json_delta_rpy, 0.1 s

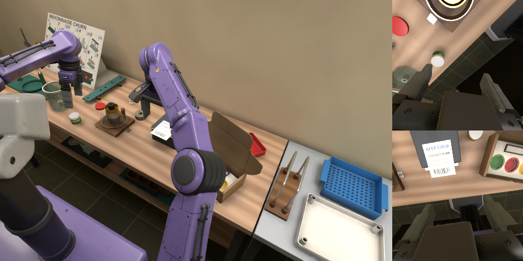R 487 44 211, 0 0 -100, 0 -100 0, 94. L 461 428 159, -20 3 -98, -85 -51 15, 94. Base. Camera 3 -306 721, 67 29 -69, 46 -89 6

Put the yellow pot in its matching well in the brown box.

{"left": {"position": {"x": 1.1, "y": 10.3, "z": 4.9}, "rotation": {"roll": -0.7, "pitch": -2.0, "yaw": -0.4}}}
